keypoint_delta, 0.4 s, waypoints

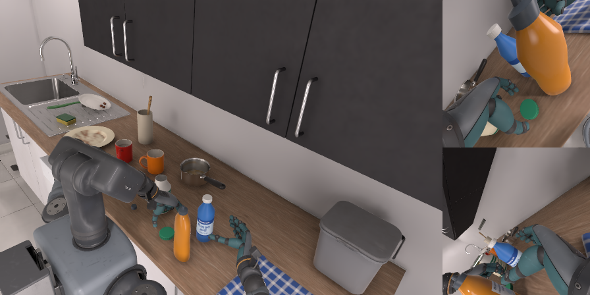R 73 731 729, -78 3 62, 62 0 78, 94, tips 15 -8 124, 21 101 125, 4 101 125, -12 101 121, -28 100 105. L -123 804 818, -4 100 -1, -88 -4 -47, 72, tips 15 -3 124, 24 -90 126, 6 -90 126, -10 -40 66, -22 -39 59. Camera 872, 5 51 86, 100 -9 0

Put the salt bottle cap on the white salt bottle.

R500500500497500497502500504t500500500i500500500m500500500r500500500l500502500 L495555496509503512509495492t500500500i500500500m500500500r500500500l500500500
